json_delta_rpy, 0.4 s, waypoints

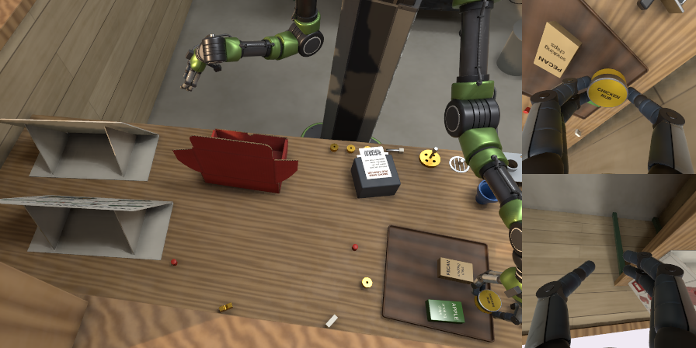R 328 -564 83, 31 -50 -81, 86 51 1, 39, tips 0 -29 146, 12 28 147, -12 28 146. L 696 531 99, 15 -14 -98, 68 73 0, 45, tips 0 31 145, 12 -32 146, -12 -30 147. Base. Camera 1082 138 1057, -44 -25 -86, -42 91 -4

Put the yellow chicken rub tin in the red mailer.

{"right": {"position": {"x": 0.3, "y": -0.2, "z": -0.2}, "thumb": {"thumb_x": 0.0, "thumb_y": 0.1, "thumb_z": -0.1}, "index": {"index_x": 0.0, "index_y": 0.2, "index_z": -0.1}, "middle": {"middle_x": 0.0, "middle_y": 0.1, "middle_z": -0.1}}, "left": {"position": {"x": -61.4, "y": -150.4, "z": 19.9}, "rotation": {"roll": 0.0, "pitch": -0.1, "yaw": 0.5}, "grip": 0.24, "thumb": {"thumb_x": 0.0, "thumb_y": -24.5, "thumb_z": -7.8}, "index": {"index_x": 0.0, "index_y": 20.8, "index_z": -5.9}, "middle": {"middle_x": 0.0, "middle_y": 19.6, "middle_z": -4.8}}, "base": {"forward": 0.0, "left": -0.1, "turn_left": 0.0}}
